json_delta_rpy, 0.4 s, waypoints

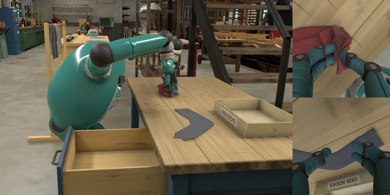R 451 -353 930, 16 -5 -99, 17 98 -2, 36, tips 0 -27 146, 12 26 147, -12 26 147. L 410 10 882, -19 -28 -94, -54 -77 34, 2, tips 0 3 144, 12 -15 145, -12 -16 145. Base. Camera 484 -1645 1240, -11 96 -25, 99 12 2

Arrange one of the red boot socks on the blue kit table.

{"right": {"position": {"x": -0.1, "y": 0.5, "z": 0.0}, "rotation": {"roll": -0.1, "pitch": 0.0, "yaw": 0.0}, "thumb": {"thumb_x": 0.0, "thumb_y": -0.3, "thumb_z": -0.1}, "index": {"index_x": 0.0, "index_y": 0.0, "index_z": -0.1}, "middle": {"middle_x": 0.0, "middle_y": 0.0, "middle_z": -0.1}}, "left": {"position": {"x": 31.9, "y": 48.5, "z": -5.8}, "rotation": {"roll": -13.6, "pitch": 9.4, "yaw": -1.2}, "grip": 0.00, "thumb": {"thumb_x": 0.0, "thumb_y": -22.7, "thumb_z": -14.8}, "index": {"index_x": 0.0, "index_y": 17.2, "index_z": -6.8}, "middle": {"middle_x": 0.0, "middle_y": 17.7, "middle_z": -6.9}}, "base": {"forward": -0.1, "left": 0.1, "turn_left": 0.0}}
